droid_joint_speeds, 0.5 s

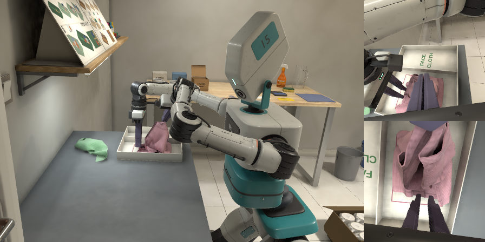R joints 99 50 -87 90 98 -97 -135, 501 -271 47, 1 7 -100, 8 99 7, 18. L joints 105 -9 -78 87 81 -63 24, 381 -284 168, 26 -64 -73, -96 -24 -14, 2. Torso joints 194. Base. Camera 451 1064 632, -10 -94 -33, -99 9 5

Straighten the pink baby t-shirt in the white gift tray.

[0.00, -0.05, 0.01, 0.00, 0.00, 0.00, 0.05, 0.72, 0.00, 0.00, 0.00, 0.00, 0.00, 0.00, 0.00, 0.98, 0.000, 0.000, 0.000, 0.000]
